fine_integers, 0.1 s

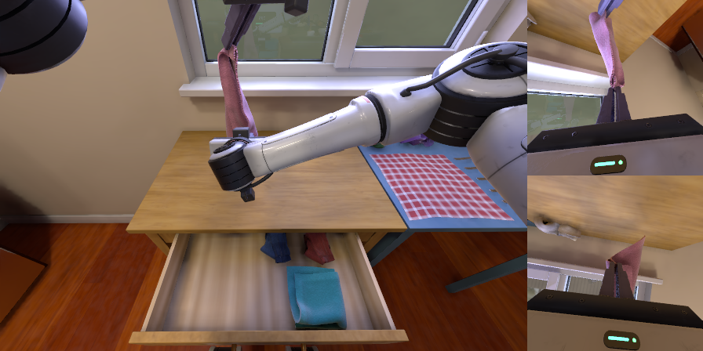R 600 43 991, 92 -2 -39, 1 100 -3, 5. L 641 73 1212, 58 47 -66, -63 78 1, 5. Base. Head 0 45. Camera 151 0 1286, 71 0 -71, 0 -100 0
60050,4297,99052,-111,19758,-307,482,64089,7285,121231,-7674,21860,3549,461,0,0,0,-8,7855

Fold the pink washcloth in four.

59161,3070,99580,-834,20002,-455,241,62972,7625,121042,-7230,22102,3274,594,-11,2,0,-8,7858
